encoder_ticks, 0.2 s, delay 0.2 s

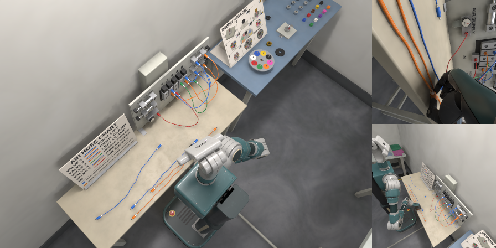R joints -24 40 -49 119 -47 -88 56, 228 -236 3, -1 -64 -77, 100 -3 2, 3, tips 17 35 107, 18 62 108, 6 44 74, -10 40 66, -21 39 60. Torso joints 783. Base. Camera -30 269 1702, 23 -31 -92, -73 -68 4
1779,2506,1493,3399,1517,1052,2685,3,17,35,107,18,62,108,6,44,74,-10,40,66,-21,39,60,783,0,0,2048

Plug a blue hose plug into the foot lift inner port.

1777,2507,1492,3398,1522,1051,2682,1,17,37,107,18,63,108,6,43,74,-10,40,66,-21,39,60,783,0,0,2048
